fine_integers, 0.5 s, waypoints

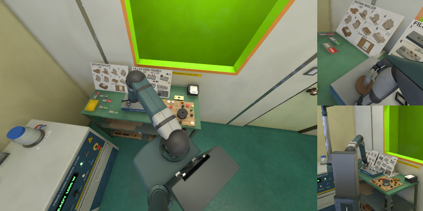R 691 22 926, 16 32 -93, 90 -44 0, 61, tips 15 -5 124, 15 99 126, 6 43 73. Base. Head -35 56. Camera -2 132 1797, 46 -32 -83, -57 -82 0
69076,2176,92588,-24741,-15387,-4595,6070,1480,-479,12447,1485,9879,12568,626,4305,7323,0,0,0,-6090,9759

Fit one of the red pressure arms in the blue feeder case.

65851,-1002,98202,-25322,-14286,-5185,6107,1484,-485,12441,1493,9870,12572,626,4356,7378,3,0,-2,-6088,9759
